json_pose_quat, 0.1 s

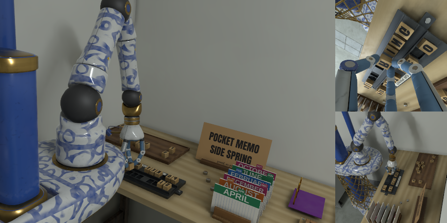R 334 7 59, -11 -16 -98, 99 -1 -11, 21, tips 0 -36 147, 9 4 147, -9 4 146. Base. Camera -536 -602 611, 84 46 -30, 51 -86 10
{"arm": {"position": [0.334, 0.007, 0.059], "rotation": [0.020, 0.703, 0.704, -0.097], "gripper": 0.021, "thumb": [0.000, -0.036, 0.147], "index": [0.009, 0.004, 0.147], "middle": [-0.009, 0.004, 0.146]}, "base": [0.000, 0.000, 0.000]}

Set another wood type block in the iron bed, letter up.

{"arm": {"position": [0.334, 0.007, 0.053], "rotation": [0.019, 0.700, 0.707, -0.095], "gripper": 0.006, "thumb": [0.000, -0.028, 0.144], "index": [0.008, 0.000, 0.145], "middle": [-0.008, 0.000, 0.145]}}
